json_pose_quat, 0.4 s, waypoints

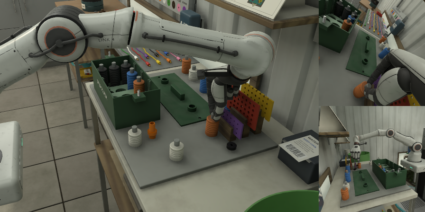R 760 -65 97, 2 6 -100, 21 97 7, 2, tips 21 48 176, 23 79 178, 9 62 100, -14 57 88, -30 56 80. Base. Camera 321 -763 612, 30 80 -52, 94 -35 0
{"arm": {"position": [0.760, -0.065, 0.097], "rotation": [0.004, 0.108, 0.994, 0.033], "gripper": 0.002, "thumb": [0.021, 0.048, 0.176], "index": [0.023, 0.079, 0.178], "middle": [0.009, 0.062, 0.100], "ring": [-0.014, 0.057, 0.088], "little": [-0.030, 0.056, 0.080]}, "base": [0.000, 0.000, 0.000]}

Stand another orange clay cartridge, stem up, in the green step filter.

{"arm": {"position": [0.753, -0.057, 0.127], "rotation": [0.007, 0.108, 0.994, 0.032], "gripper": 0.000, "thumb": [0.023, 0.060, 0.173], "index": [0.025, 0.068, 0.174], "middle": [0.009, 0.062, 0.093], "ring": [-0.014, 0.058, 0.082], "little": [-0.030, 0.058, 0.076]}}
